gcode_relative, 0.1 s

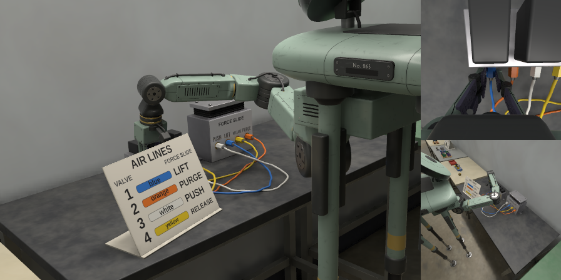R 736 170 69, 19 0 -98, -1 -100 0, 18. Base. Camera -536 954 593, 75 -60 -29, -64 -77 -7

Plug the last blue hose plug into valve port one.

G91 G1 X0.2 Y0.0 Z-0.3 A0.0 B0.2 C0.0 S36.1
